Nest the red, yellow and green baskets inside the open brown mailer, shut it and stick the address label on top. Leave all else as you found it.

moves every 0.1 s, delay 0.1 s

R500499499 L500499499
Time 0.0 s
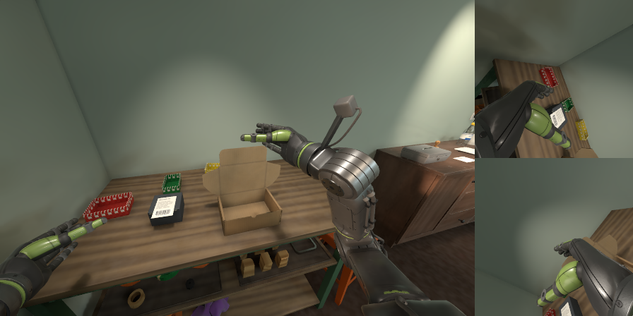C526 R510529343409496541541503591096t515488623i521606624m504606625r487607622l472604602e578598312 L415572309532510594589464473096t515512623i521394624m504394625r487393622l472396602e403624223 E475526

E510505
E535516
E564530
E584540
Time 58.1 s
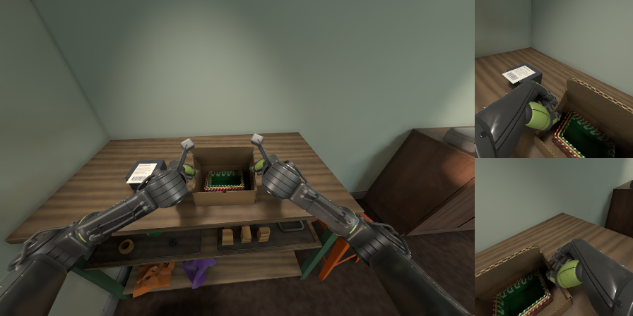C538 R515592351448568552571499571004t517538624i521560625m504553624r487553621l472555610e584600286 L462595347542567561582501443002t517460623i521440626m504446624r488446621l472445609e398594280 E500537

R506522494499493500500 L498522493498508500500
L498512497t497490497i500508497m500500501
R504504500t495514495i500493497
Lt496488496m500499501
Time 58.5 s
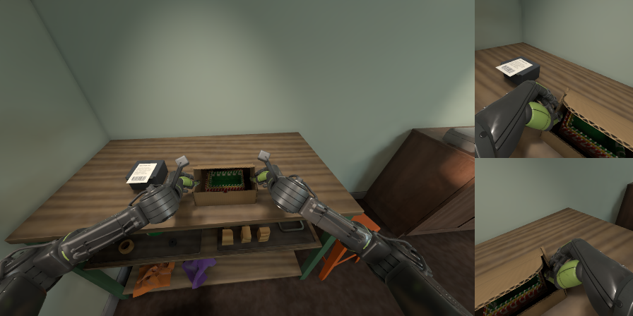C538 R516600348443567547564500577006t520535624i521560625m505552624r487553621l472555610e590604280 L462602345548567557577500436005t519463624i521440625m504448623r488446621l472445609e393596272 E500537

Rt495513496i500493498
R504501501t497506498i500497499 L499502499t498494498i500503499
R503497502t500499500i500500501 L499499500t500501500i500499500m499500500
R503494503499500499500t500497500i500502500m500503500r500503500l500503500e502493505 L500495501499500501500t500503500i500498500m500498500r500497500l500497500
R502492502t500496500i500505500m500505500r500505500l500505500 L500492502t500504500i500495500m500495500r500495500l500495500
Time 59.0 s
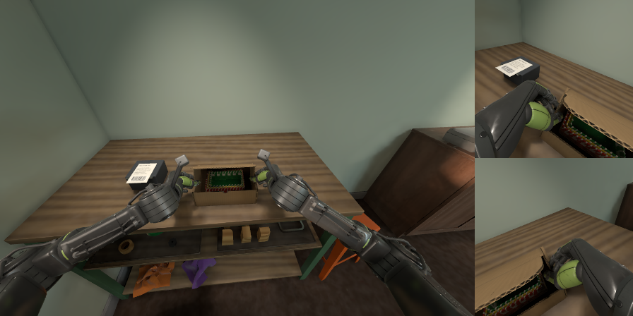C538 R516599348444568547564500577008t520534625i521560625m505552624r487553621l472555610e590603280 L461602345547568556577500436007t519465624i521439625m504447624r488446621l472445609e393596272 E500537

R502491501500500500500t498489500i500512500m500512501r500514500l499516500 L500491501500500500500t498511500i500487500m500485501r500486500l499484500e499494504
R501490500t496486499m500516501l500514500 L500491500t497518500i500486501r500481500l500481500
R505491494500500500500t495489499m500514501 L496492493t497514500i500491500m500486501
R513494485t496496500m499509501r500509500l501507499 L490494482t498507500m500490501r500490500l501491500
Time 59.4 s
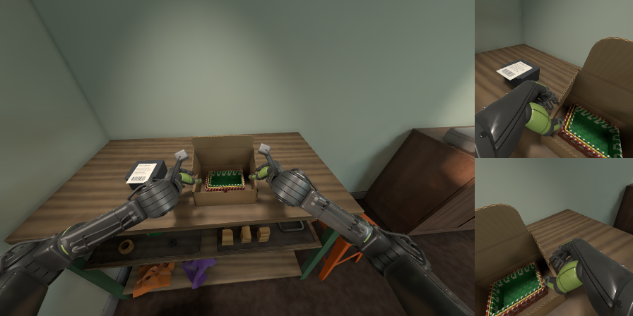C538 R518595348444568547564500577035t517520624i521572626m505568624r487566621l472571610e591601282 L461598344547568557577500436037t517481624i521425626m504432625r488428621l472426609e392594273 E500537

R525494484t498501500 L479494479
R537491490 L466491483t499500500
R536479495502498497500m500501500e532482487 L464488493500504503500
R525463496505495491500e523472500 L472485504501510507500m500499500e472469475
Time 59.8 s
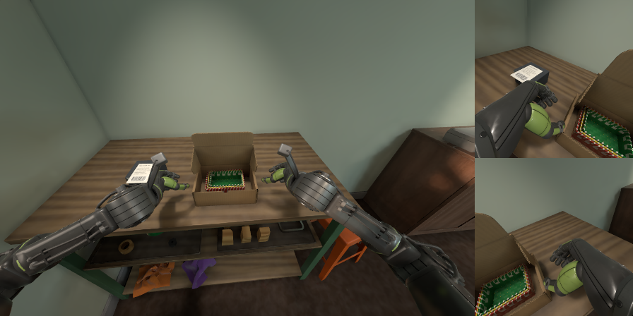C538 R531590343445569547564498577036t515521624i521573626m504572625r487573621l472575609e603597275 L448595338547569555575501434041t516482624i522425625m504426625r488424621l473422610e380587262 E500537

R513454497506493487500 L479483511502513509500
R503454497507492486500 L481483513502514509500
R495456497507492486500 L484484513502515509500
R488458497507493486500 L486484514503515509500
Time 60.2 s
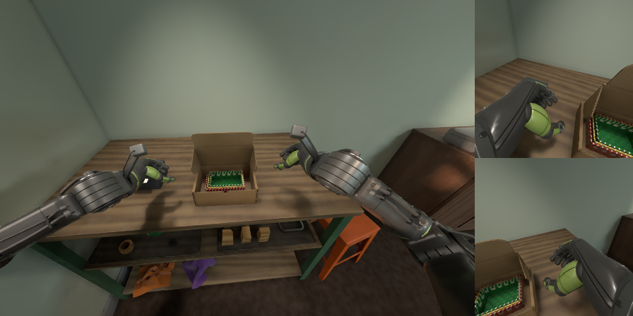C538 R534574342453574549554480582037t515521624i521573626m504572625r487573621l472575609e605587279 L440590343548573548561511422042t515482624i522425625m504425625r488424621l473422610e374578256 E500537

R481462497507493486500 L488484514503515509500
R476466498508493486500 L490485515502515509500
R471470499508493486500e475471525 L492486516502515509500
R466473500507493486500e474470524 L495486516502516509500
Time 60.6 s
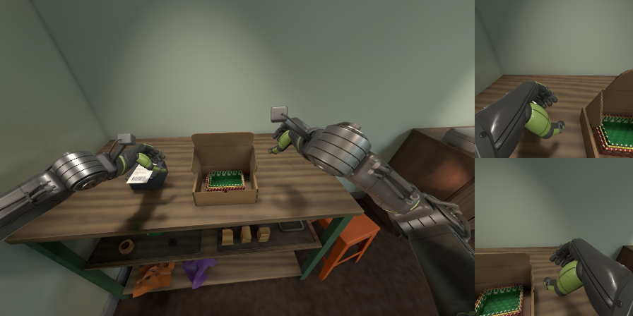C538 R524556342466578553536459583037t515521624i521573626m504572625r487573621l472575609e595573293 L435583350548579538536521409042t515482624i522425625m504425625r488424621l473422610e372571254 E500537

R463477502507493486500 L497487516502516508500
R460482503507493486500 L498488517503515508500
R457488504507494486500 L501490517503515508500
R455492505507494486500 L503491517502516507500
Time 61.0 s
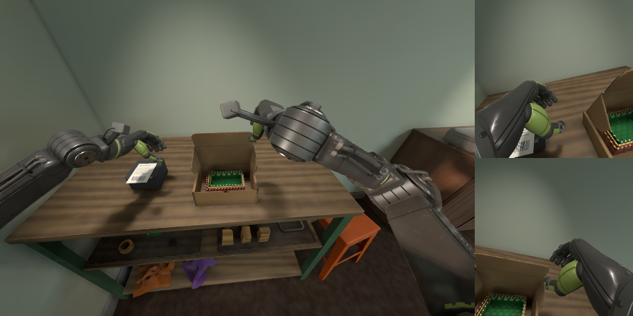C538 R506549344478578558517444581037t515521624i521573626m504572625r487573621l472575609e580562302 L434578358546584529511527404042t515482624i522425625m504425625r488424621l473422610e374570260 E500537

R454497507507493486500 L505493517503516507500
R454502508507493486500e466485508 L507494517503516507500
R466503506506496489500 L509495517503516507500
R486501502 L510497517504516506500
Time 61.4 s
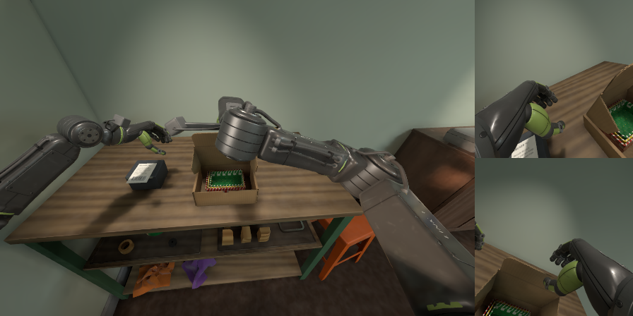C538 R489549347488576564499436577037t515521624i521573626m504572625r487573621l472575609e569557305 L436577364544587521487530405042t515482624i522425625m504425625r488424621l473422610e378571267 E500537

R500500499501499500500 L513499516504516506500
R503499499 L515500516504517506500
L517503515504517506500
L517505515505516505500
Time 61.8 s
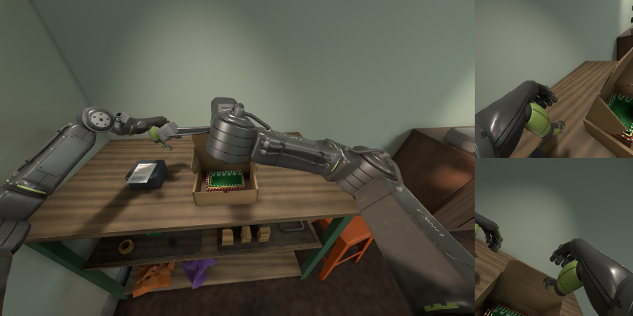C538 R488549348489575565497435576037t515521624i521573626m504572625r487573621l472575609e566556306 L442577372541590515461532414042t515482624i522425625m504425625r488424621l473422610e386572278 E500537

L519508514505516505500
L521510513505516505500
L524512511506516504500
L525514510506516504500
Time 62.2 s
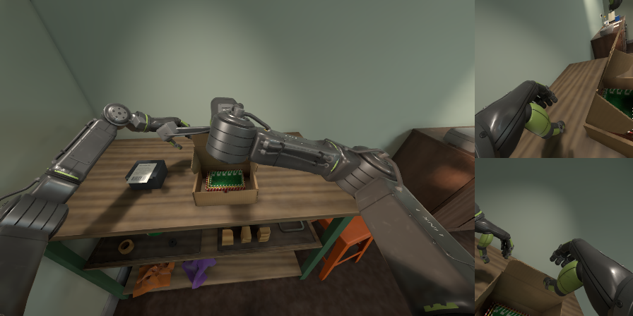C538 R487549348489575565497435576037t515521624i521573626m504572625r487573621l472575609e566556306 L450581378538592511439535429042t515482624i522425625m504425625r488424621l473422610e396572288 E500537

L526517509506516504500
L528519508507516504500
L530523506507516505500
L531525504507516505500
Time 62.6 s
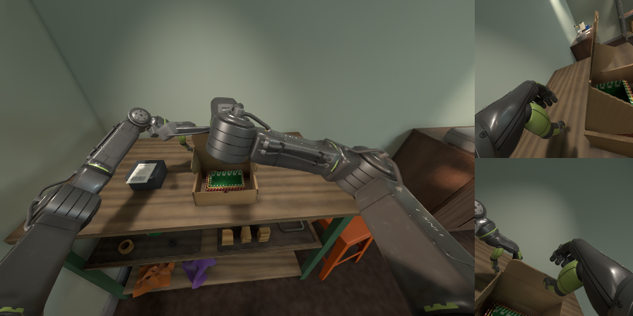C538 R487549348489575565497435576037t515521624i521573626m504572625r487573621l472575609e565556306 L461590382536593511422536450042t515482624i522425625m504425625r488424621l473422610e409573296 E500537

L532528503507515504500
L534531502507515504500
L526524500506511503500
L512509498503505502500
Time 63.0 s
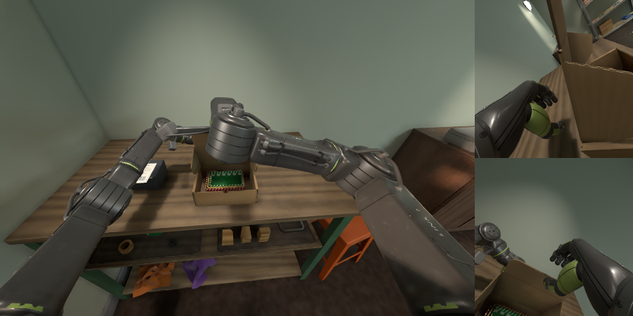C538 R487549348489575565497435576037t515521624i521573626m504572625r487573621l472575609e565556305 L476603384533593512410536474042t515482624i522425625m504425625r488424621l473422610e425575302 E500537

L501500498
hold
hold
R501499499
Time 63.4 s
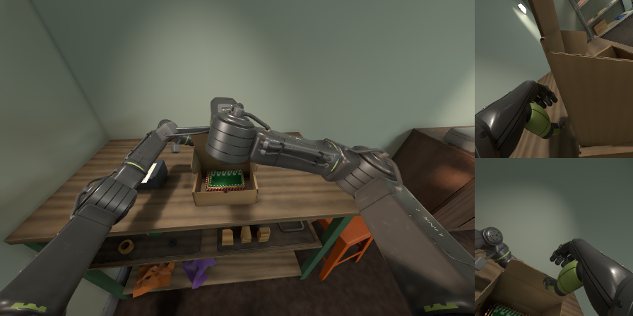C538 R487549348489575565497435576037t515521624i521573626m504572625r487573621l472575609e565556306 L476604384533594513410535475042t515482624i522425625m504425625r488424621l473422610e426575302 E500537

hold
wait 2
R504508506499499500500t500504500i500494500m500495500r500496500l500494500 L508507496500503500500
R507516513 L515516494500507500500
R507519514t500504500i500494500m500495500r500496500l500494500 L518518493501508500500
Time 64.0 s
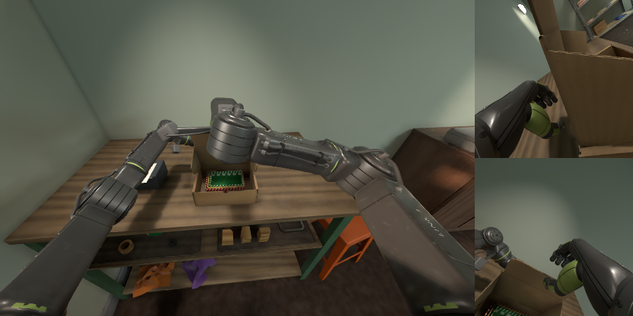C538 R488552350489576564496435576033t515523624i521570626m504570625r487571621l472572609e568558305 L478606383533594511409535478042t515482624i522425625m504425625r488424621l473422610e430575303 E500537

R503517509t499503500i500494500m500495500r500496500l500495500 L514513493501506500500
R501510503t499503500i500494500m500495500r500496500l500495500 L508508491500504500500
Rt500503500i500494500m500495500r500496500l501495500 L503504490500503500500
Rt500504500i500494499m500495500r500496500l501495500 L500501493
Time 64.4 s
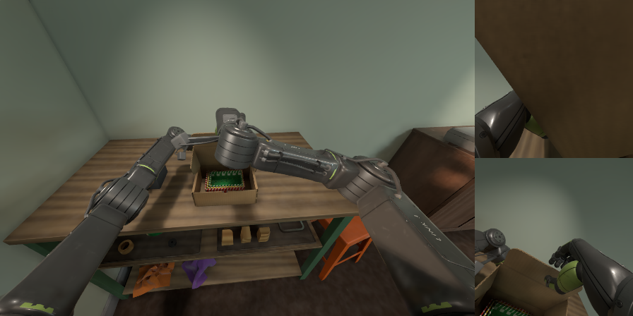C538 R489558353488576564497436576023t515526624i521563626m504565625r487567621l472566609e568562304 L483612381534593509408535486042t515482624i522425625m504425625r488424621l473422610e432576302 E500537

Rt500504500i500494499m500495500r500496500l500495500
Rt500504500i500494500m500495500r500496500l500496500
Rt500504500m500495500r500496500l500496500
Rt500504500i500496500m500495500r500496500l500496500
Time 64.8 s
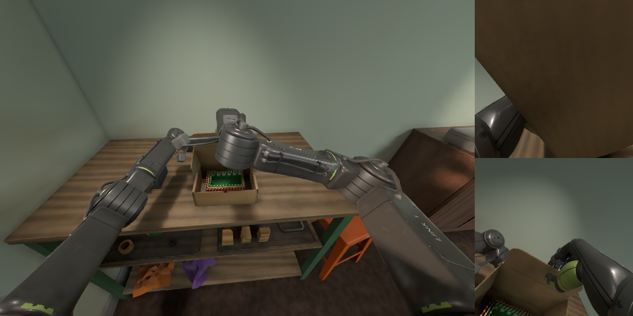C538 R489558353488576564497435576011t515531624i521556625m504558625r487562621l472560609e569562305 L483612379534594509407535487042t515482624i522425625m504425625r488424621l473422610e431578302 E500537

R500499498501500500500t500504500i500495500m500495500r500496500l500496500
R500502494507500500500t500504500m500495500r500496500l500496500
R501505490514500501500t500504500i500499499m500496500r500496500l500496500e508507498 L500499498
R501506488518500501500t500504500i500500499r500495500e508510497 L500499496e495499499
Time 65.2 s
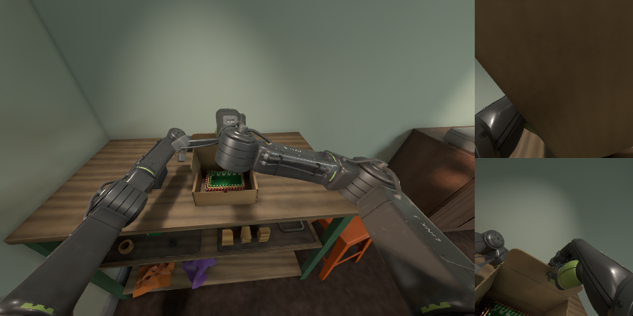C538 R489558352488571569497430571002t515535624i521552626m504552626r487557621l472555609e570563304 L483612379534593509407535487042t515482624i522425625m504425625r488424621l473422610e431578302 E500537

R501507488518500501500t500505499i500494498m500498499r500491500l500494500 L501499494
R501508489517500501500t502518493i499488495m500496497l501497500
R501508490517500501500t503529487i498482492m501493496l501499500
R501509491518500501500t504533484i498482492m501493496r501495498l502498499e502513497
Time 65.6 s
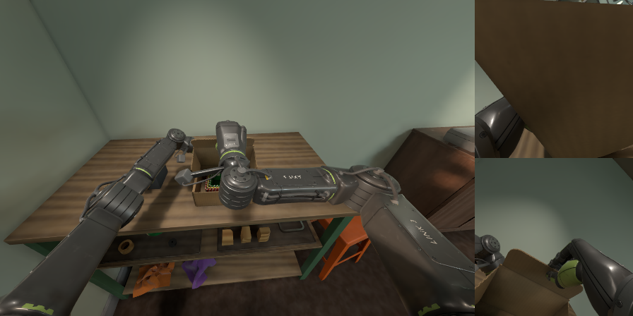C538 R489560349487553584497415553000t515535625i521550625m504551625r487550622l472552610e572568304 L483612378534594509407535487042t515482624i522425625m504425625r488424621l473422610e428578302 E500537

R501510491518500501500t504533484m501493497r502494497l501498499e501512497
R501511491518500501500i498482491e500513497
R501512492518500501500i498481491e499513497
R501514492516500502500e497514497
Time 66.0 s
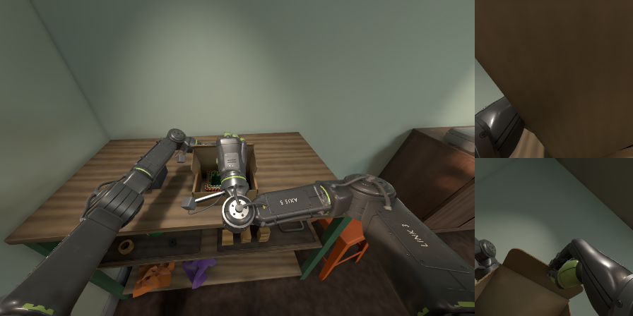C538 R489564345487525596498403525000t515537624i520550625m505550625r487550622l472552609e572574302 L483613378534594509407535487042t515482624i522425625m504425625r488424621l473422610e428578302 E500537

R500516492514500502500e496514497
R500519495509500501500e496514497
R500521499505500501500e496513497
R499523501e496513497
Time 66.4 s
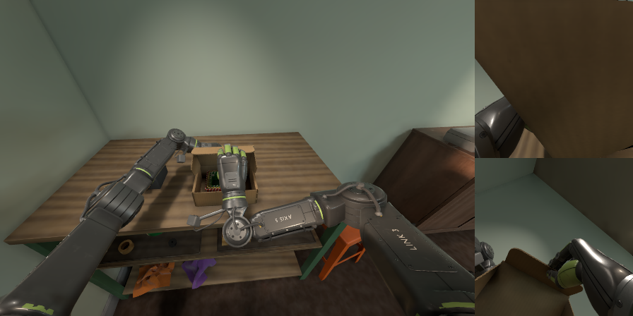C538 R489569343486509599499400509000t516538624i522549625m505550625r488550622l473551609e571578301 L483613378534594509407535487042t515482624i522425625m504425625r488424621l473422610e428578302 E500537

R500523502
R500516502i497483492r501495497
hold
hold
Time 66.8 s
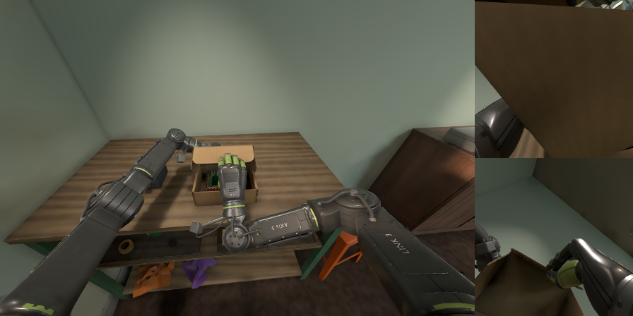C538 R489577343486505599500400505000t515537624i522549625m505550625r488550622l473550609e570582300 L483612379534594509407535487042t515482624i522425625m504425625r488424621l473422610e429578302 E500537

hold
R500507500491500499500t502517494i499491496m500496498r500498499
R499511500484500499500t500499500i501500500m500499500r500499500
R499513500481499499500t500498500i500502500m500501500r500502500l500502500e503500499
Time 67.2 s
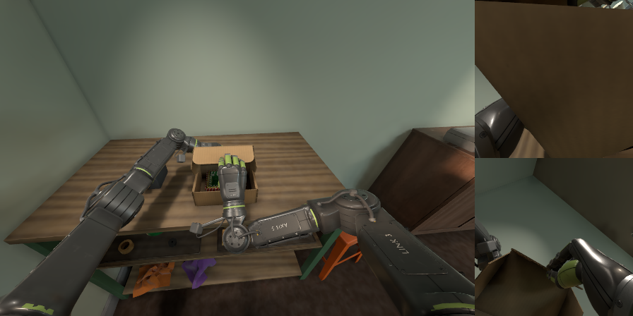C538 R489577343486509599500400509000t515536624i521549625m505551625r488550622l473550609e571583300 L483612379534594509407535487042t515482624i522425625m504425625r488424621l473422610e429578302 E500537

R499512500480499499500t500498499i500503500m500502499r500504500l500505500
R499508500481500499500t500495499i500511499m500508500r500509500l499510500
R500506500481500499500i500514499m500508499r501509499l499508500
R500505500482500499500t500499500i499509500m500505498r500508499l499509501
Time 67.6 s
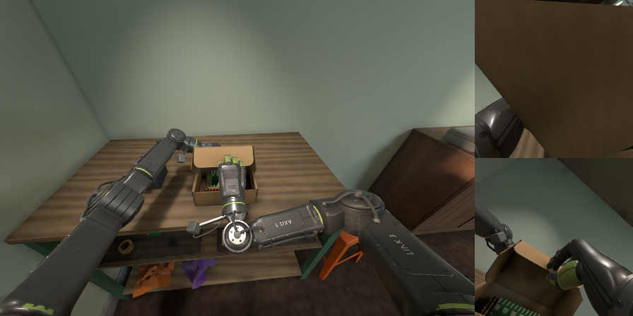C538 R489583343486538592498408538014t515530624i522557625m504561627r487557622l473557609e572583300 L483612378534594509407535487042t515482624i522425625m504425625r488424621l473422610e429578302 E500537

R500504501483500500500l500506501e501495502
R500503501482500500500t500503500i499499500m500498497e501492503
R500501501482500499500m500497498l500502500 Lt500499500
R500500501483500499500i500499500m500497499
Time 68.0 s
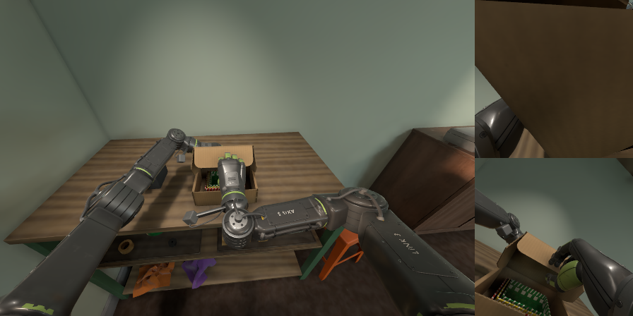C538 R489585343487558580497419558019t515530624i521563625m504566625r487563621l473564609e572581300 L483612378534594509407535487042t515482624i522425625m504425625r488424621l473422610e429578302 E500537

R500501501485500499500m499497500
R501501501490500499500m499498501
Rm500499501
Ri500498500
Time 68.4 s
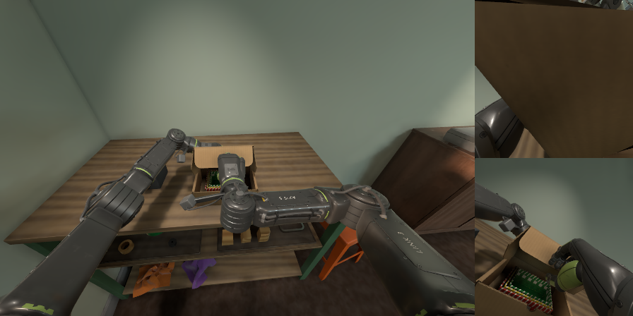C538 R489586343488574566496433574017t515531624i521563625m504562624r487563621l473565609e572579301 L483612378534594509407535487041t515481624i522425625m504425625r488424621l473422610e429578302 E500537

hold
R500498499499500500500t500493500i500506500m500507501r500506500l500507500
R500490495494500500500t500486500i500514499m500514500r500514500l500514500
R500482491488499500500i499517499m500516500r500511500l500511500 Lt500501500
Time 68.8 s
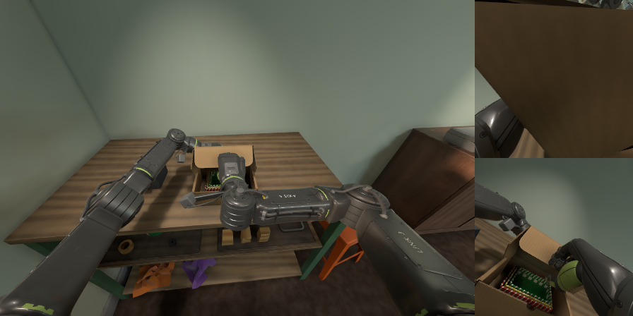C538 R489585342488577563496437577027t515525624i521567625m504567625r487569621l473571610e571578301 L483612378534594509407535487041t515481624i522425625m504425625r488424621l473422610e429578302 E500537

R501477491484499499500t500492500i500511500m500514500r500508500l500508500e494482506
R501475492484500499500i500503500m500510501e493478507
R501474495484500499500
R500474498484500499500i500498500e493474506
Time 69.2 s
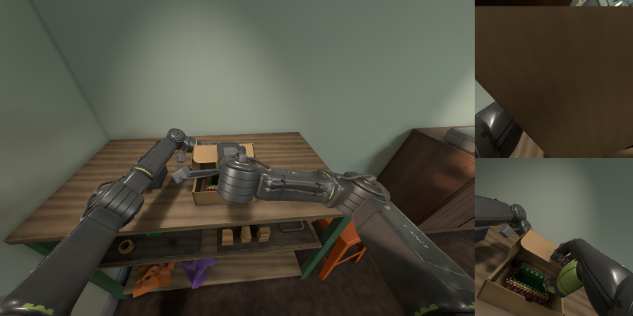C538 R489575338489590542495457590047t515517624i521577625m504581625r487576621l473579610e568570304 L483612378534594509407535487042t515482624i522425625m504425625r488424621l473422610e429578302 E500537

R500473501484500499500m500500501e493468505
R500471506485500499500m500496500e495463504 Lt501500500
R499469521491500498500m500495500e499456501
R499471535497500497500m500495500e497459499
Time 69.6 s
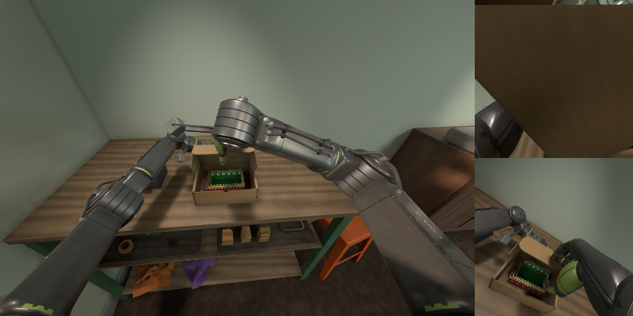C538 R489564340491597524494475597046t515517624i521576625m504580625r487577621l473579610e566557305 L483612378534594509407535487042t515482624i522425625m504425625r488424621l473422610e428577302 E500537

R499484541e496477499
R499502538501500499500m500499500e493500501
R500505523e496506501
R501502507
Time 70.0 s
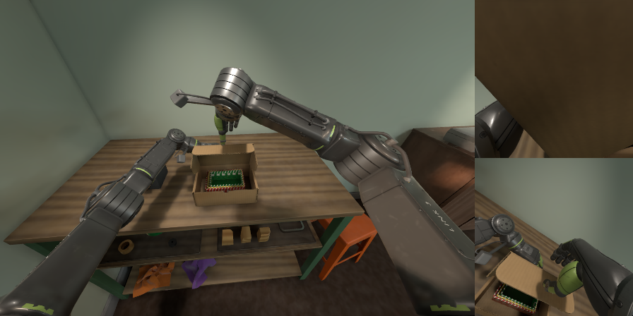C538 R488561357493597523494477597044t515517624i521576625m504576625r487577621l473579610e563548305 L483613378534594509407535487042t515482624i522425625m504425625r488424621l473422610e429578301 E500537

hold
hold
hold
R500500500
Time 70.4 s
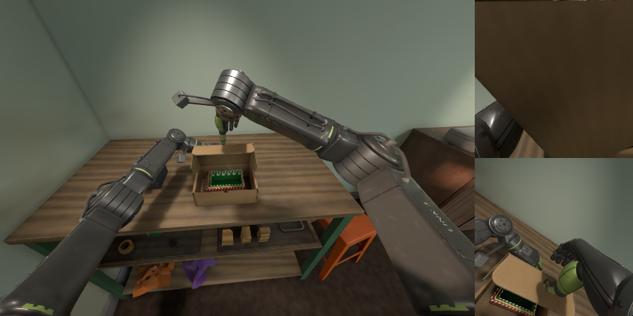C538 R489561357493597523494476597044t515517624i521576625m504576625r487577621l473579610e563548305 L483613378534594509407535487042t515482624i522425625m504425625r488424621l473422610e428578302 E500537

R501506497
R502516492500499500500
R503522488
R502522485500499500500
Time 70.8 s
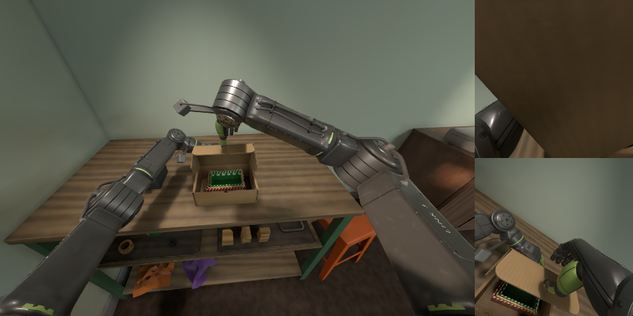C538 R489566356493597523493476597044t515518624i521576625m504576625r487577621l473579610e565551305 L483613378534593509407535487042t515482624i522425625m504425625r488424621l473422610e429578301 E500537

R501522484
R501523487
R501524492t500498500
R501533497e504515499
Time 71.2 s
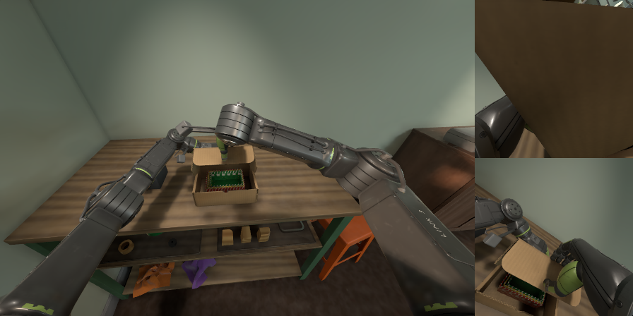C538 R489573351492596526493474596044t515519624i521576625m504579624r487577621l473579610e567557306 L483612378534594509407535487042t515482624i522425625m504425625r488424621l473422610e428578302 E500537

R501539501500500500500t500501500m500503502r500496500l500497500
R501540503504500500500t501506500i500507503m500508504r500500501l500500499
R502540501509501500500m500513506r500501500 Lt507500501
R503536497513501501500t500504500i501524509r500502500 Lt508500501i501500501
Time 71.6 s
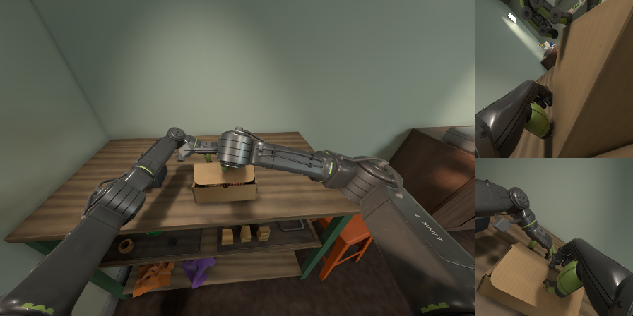C538 R489584349492594532492468594029t515517624i520547615m504576625r487575622l473578609e570562306 L483611380534593509407535487041t510481624i520425625m504425625r488424621l473422610e430577303 E500537

R503530494516501501500l500501500 Lt509500501
R502526492517501501500t500502500 Lt509500501i502500501
R500516492514500501500t501502500i501512502e502513496 Lt506500500i502500500
R501507496t502503500 Lt505500500
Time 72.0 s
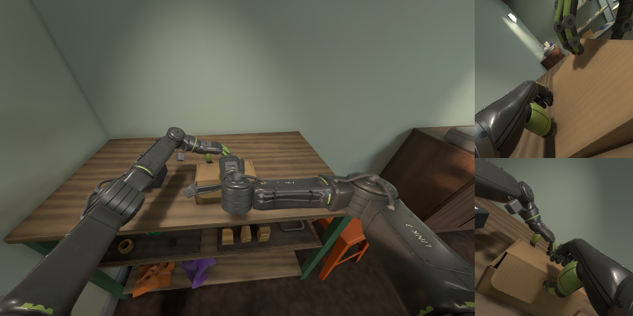C538 R490595345491585552493448585045t514515625i521574625m504576625r487577622l473579609e573572303 L483611379535593508407535487042t515482625i521424626m504425625r488424621l473422610e429577302 E500537

R501501499
Rt502504500
Lt503499500
R501494501t502493500i500510500m500511500r500510500l500508501 Lt502499500
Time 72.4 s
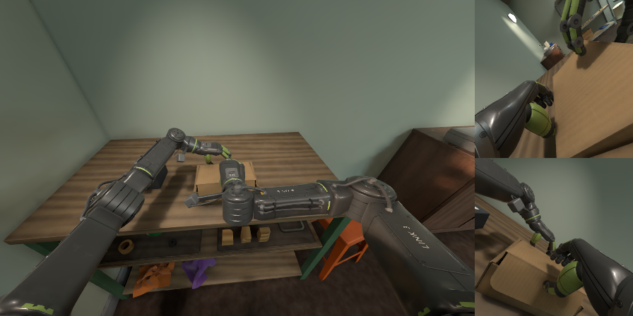C538 R490597344490583554493445583046t514515624i521576626m504576625r487577621l473579609e573574302 L483612379535593509407535487042t517482625i521425626m504425625r488424621l473422610e429578302 E500537

R502484499499498500500t503491500
R502476498498498500500t503491500
R501473498498499500500l500503499 Lt500499500
R500473499497500500500e499484503
